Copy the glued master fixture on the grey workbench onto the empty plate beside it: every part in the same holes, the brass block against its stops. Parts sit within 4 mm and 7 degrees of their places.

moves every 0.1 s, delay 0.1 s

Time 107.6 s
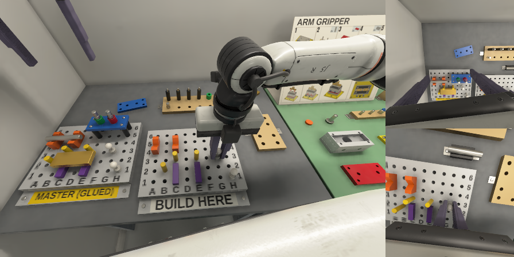C552 R516593298500600500600500507017e591528307 L415544340500600500598500521128e404493267 E488551

hold
hold
R500500500500500500510
R500500500500500500508
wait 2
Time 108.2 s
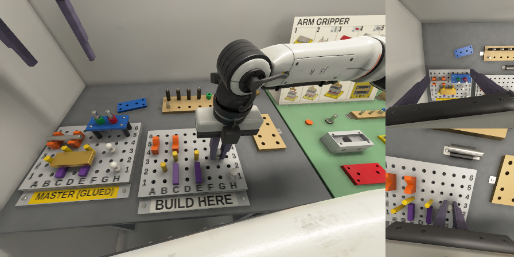C552 R516593298500600500600500507020e591528307 L415544340500600500598500521128e404493267 E488551

R500499500
R500494500
R500487500
R500477500e498486499
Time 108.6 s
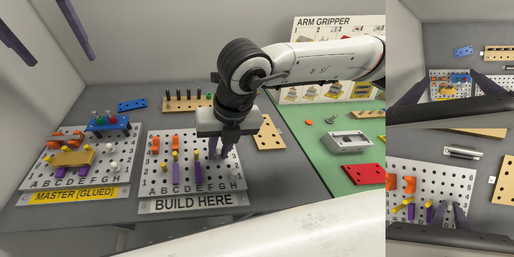C552 R516592298500600500600500507025e591528307 L415544340500600500598500521128e404493267 E488551

R499469502e497480498
R495466510500500500503
R490469520
R484475532
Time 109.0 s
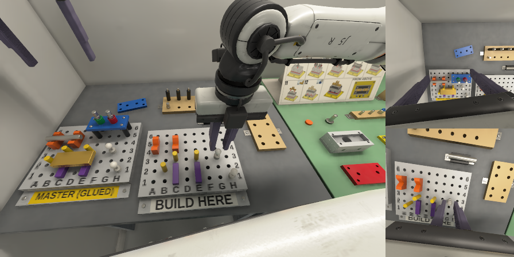C552 R515580300500600500600500507025e590521307 L415544340500600500598500521128e404493267 E488551

R480480542
R478486546
R477490547
R477494548
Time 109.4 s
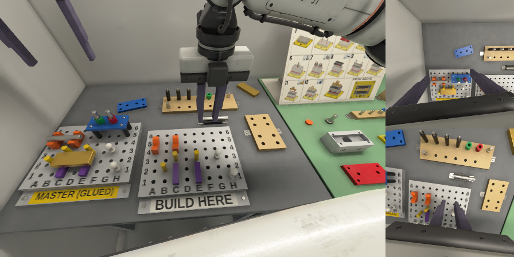C552 R507570316500600499600500507028e581518309 L415544340500600500598500521128e404493267 E488551

R477497549
R477500550e466496504
R477502549
R478504548
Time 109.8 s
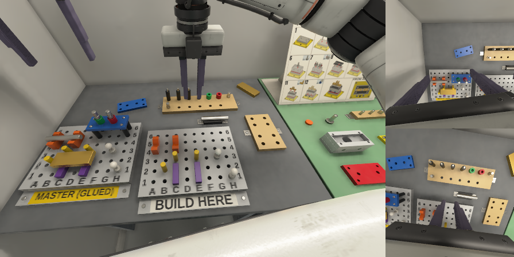C552 R497569337500600498600500507028e566517312 L415544340500600500598500521128e404493267 E488551

R478507546
R480510542
R483513536
R488516527
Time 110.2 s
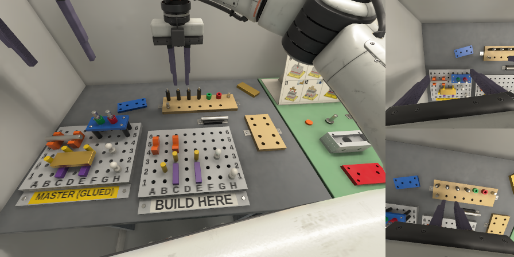C552 R488571357500600498600500507028e545518312 L415544340500600500598500521128e404493267 E488551

R493518518
R496516510
R498511504
R499506501
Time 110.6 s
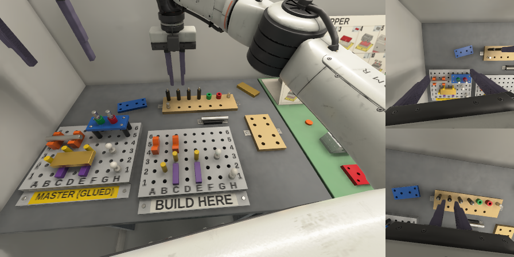C552 R484578365500600499600501507028e533521309 L415544340500600500598500521128e404493267 E488551

hold
hold
R500507501
R500514501
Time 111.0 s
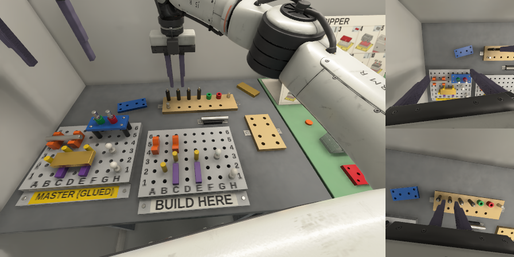C552 R484579365500600500600500507028e534522309 L415544340500600500598500521128e404493267 E488551

R501521500
R500524500
R500520500
R500512500
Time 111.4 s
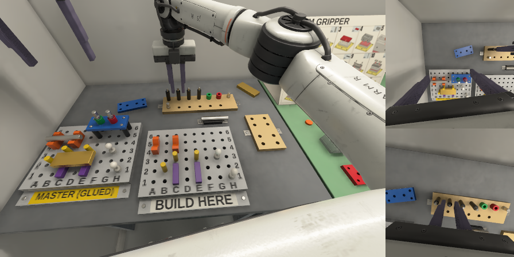C552 R484588365500600500600500507028e535526311 L415544340500600500598500521128e404493267 E488551

R500505500
hold
R500500500
R500500500500500500472
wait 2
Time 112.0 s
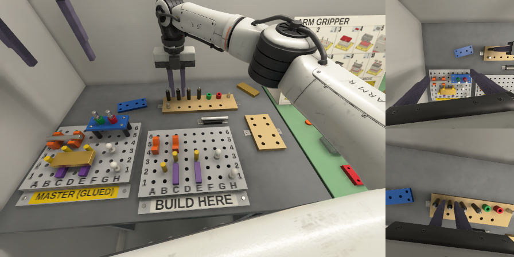C552 R484591365500600500600500507028e536528311 L415544340500600500598500521128e404493267 E488551

hold
hold
hold
R500496500
R500490500
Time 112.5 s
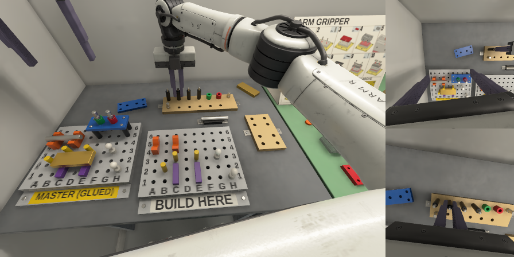C552 R484591365500600500600500507015e536528311 L415544340500600500598500521128e404493267 E488551

R500479499
R501467497
R503462489
R507465477
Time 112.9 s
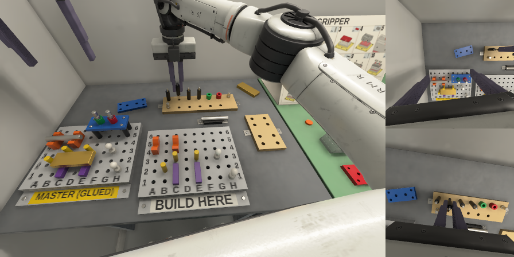C552 R484582365500600500600500507015e536523310 L415544340500600500598500521128e404493267 E488551

R511473466
R514484456
R515495450
R516503448
